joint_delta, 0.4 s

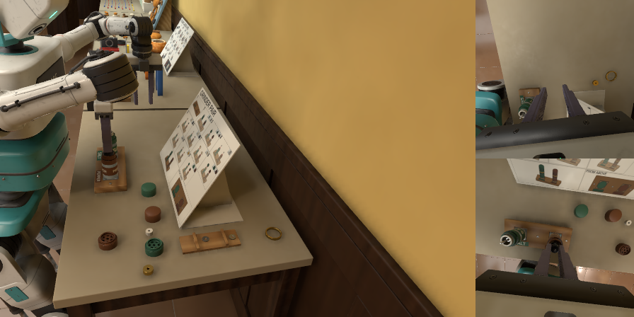R joints 112 3 -95 116 -71 78 100, 257 45 134, 0 0 -100, 16 -99 0, 19. L joints 113 72 -94 126 -73 101 -21, 340 300 183, 0 0 -100, 97 25 0, 41. Torso joints 362. Base. Camera 473 -932 693, 17 84 -51, 99 -13 11

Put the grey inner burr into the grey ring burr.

R496498494503493494504495 B500500500
